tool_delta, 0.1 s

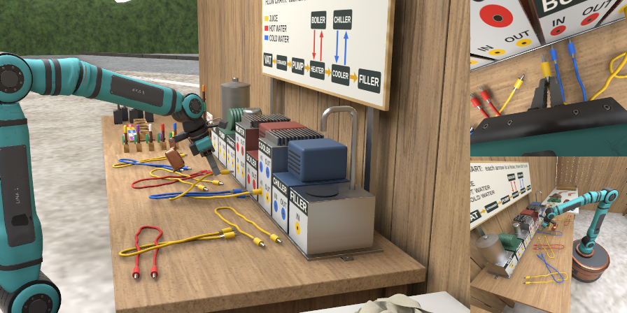R -67 461 1657, 38 92 6, 17 -1 -99, 8. Base. Camera 536, 0 24 97, 100 1 0

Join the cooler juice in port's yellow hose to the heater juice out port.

R513472522506501489492 B500500500
